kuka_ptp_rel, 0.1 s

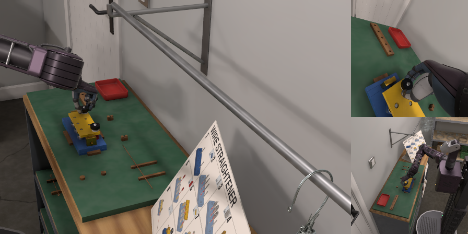R joints 81 52 -112 129 28 -60 79, 420 -111 83, -1 -1 -100, 94 33 -1, 21, tips 11 22 104, 20 56 105, 5 55 105, -9 36 47, -18 35 43. Torso joints 674. Base. Camera -47 -1505 841, 44 76 -47, 87 -48 3

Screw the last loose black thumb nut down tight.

PTP_REL {A1 -0.10, A2 -0.14, A3 0.28, A4 -0.06, A5 0.53, A6 -0.51, A7 0.56}
GRIP(6.8)
SET_thumb({thumb_x 0.1, thumb_y -1.2, thumb_z 0.0})
SET_index({index_x -0.1, index_y 1.0, index_z 0.0})
SET_middle({middle_x 0.0, middle_y 0.9, middle_z -0.1})
